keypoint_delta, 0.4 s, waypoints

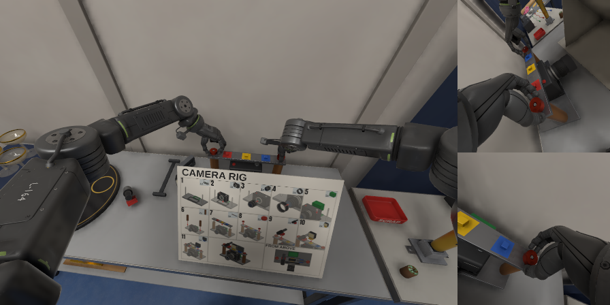R 190 478 471, 0 100 0, 29 0 96, 30, tips 11 18 104, 21 61 105, 5 61 105, -8 33 51, -18 33 46. L -58 479 500, 0 100 0, -100 0 -8, 33, tips 12 -17 105, 20 -62 106, 5 -63 105, -8 -33 51, -18 -34 46. Base. Camera 1428, 0 70 72, 100 0 0

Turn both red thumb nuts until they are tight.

R500500500524500494477500505t502498500i499501500m500501500r500500504l501499503 L501499501501499474495500524t501500500i499500500m500501500r500499504l500500502
